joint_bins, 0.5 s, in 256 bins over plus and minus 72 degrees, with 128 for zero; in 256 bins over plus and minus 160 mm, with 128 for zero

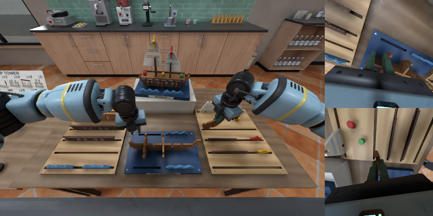R joints 95 50 -73 103 -101 94 -56, 497 -264 114, 1 1 -100, -95 -31 -1, 7. L joints 109 34 -96 111 80 -83 90, 451 123 95, 5 1 -100, 20 -98 0, 20. Torso joints 435. Base. Head 0 47. Camera 178 0 545, 68 0 -73, 0 -100 0

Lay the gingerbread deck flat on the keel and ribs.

140 112 128 141 138 140 93 1 131 139 125 113 115 118 179 47 128 128 128 128 128 128
